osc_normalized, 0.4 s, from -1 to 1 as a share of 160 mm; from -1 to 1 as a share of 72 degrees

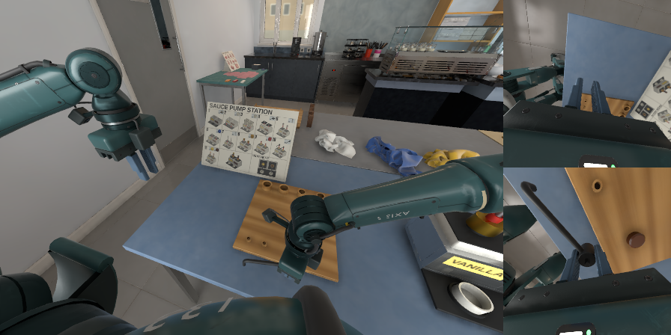R 304 -17 63, 0 0 -100, 97 -23 0, 27. L 327 352 260, 0 0 -100, 100 -4 0, 17. Base. Camera 111 26 518, 74 24 -63, 30 -95 0

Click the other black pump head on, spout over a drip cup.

[0.243, -0.506, 0.220, -0.001, -0.004, 0.201, 1.00, 0.000, 0.000, 0.000, 0.000, 0.000, 0.000, 0.68, 0.000, 0.000, 0.000]
